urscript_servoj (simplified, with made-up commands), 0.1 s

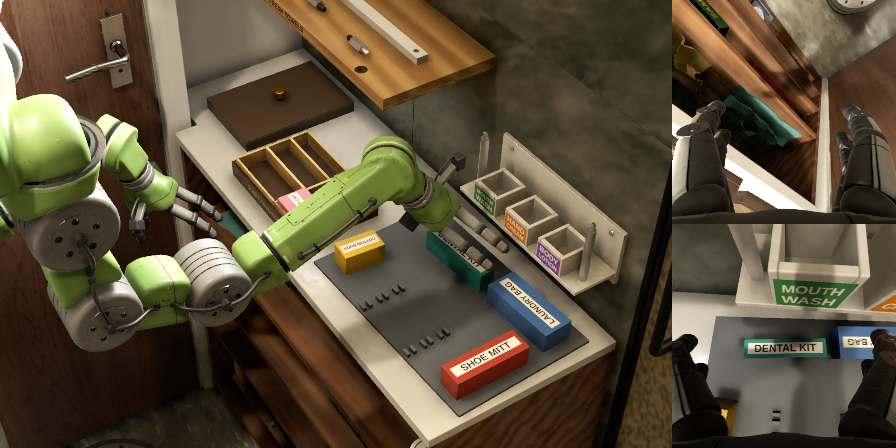R joints -2 5 55 52 157 89 -123, 706 -162 903, 60 8 -80, 14 -99 1, 126, tips 18 -96 132, 18 96 133, -18 96 133, -18 -97 133. L joints 1 -46 31 121 148 102 106, 349 205 771, 37 1 -93, -70 66 -27, 126, tips 18 74 147, 18 -74 147, -18 -74 147, -18 74 147. Torso joints 658. Base. Camera -105 -1255 2152, 35 65 -68, 88 -48 -1
right: servoj([-0.0325, 0.0886, 0.9635, 0.9012, 2.7458, 1.5611, -2.1395])
right: rq_move(0)
right: set_thumb([0.018, -0.096, 0.132])
right: set_index([0.018, 0.096, 0.133])
right: set_middle([-0.018, 0.096, 0.133])
right: set_ring([-0.018, -0.097, 0.133])
left: servoj([0.0228, -0.7980, 0.5418, 2.1091, 2.5865, 1.7768, 1.8524])
left: rq_move(0)
left: set_thumb([0.018, 0.074, 0.147])
left: set_index([0.018, -0.074, 0.147])
left: set_middle([-0.018, -0.074, 0.147])
left: set_ring([-0.018, 0.074, 0.147])
set_torso([0.658])
set_base([0.000, 0.000, 0.0000])

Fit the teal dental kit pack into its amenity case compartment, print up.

right: servoj([-0.0291, 0.1048, 0.9406, 0.8895, 2.7653, 1.5354, -2.1309])
right: set_thumb([0.018, -0.084, 0.141])
right: set_index([0.018, 0.086, 0.139])
right: set_middle([-0.018, 0.086, 0.139])
right: set_ring([-0.018, -0.085, 0.140])
left: servoj([0.0219, -0.7977, 0.5421, 2.1087, 2.5855, 1.7773, 1.8529])
set_base([0.000, 0.000, 0.0001])
